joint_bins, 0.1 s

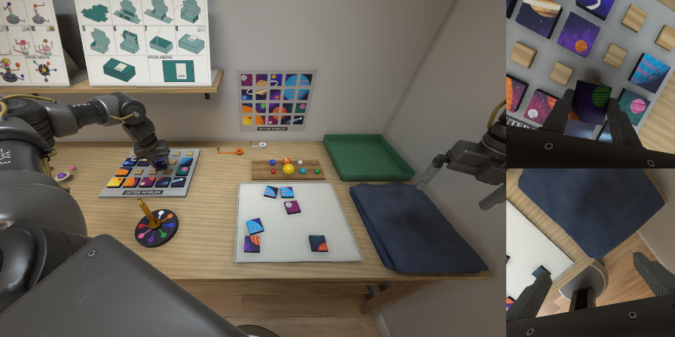R joints 124 20 -125 84 -72 34 149, 589 -232 271, 0 0 -100, 0 -100 0, 110. L joints 107 76 -122 83 -66 -5 -40, 461 671 78, 17 16 -97, 68 -73 0, 44. Torso joints 710. Base. Head 29 43. Camera 122 40 611, 64 35 -68, 48 -88 0

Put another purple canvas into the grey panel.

128 128 128 128 128 128 128 255 126 132 127 115 134 135 104 96 128 128 128 128 128 128
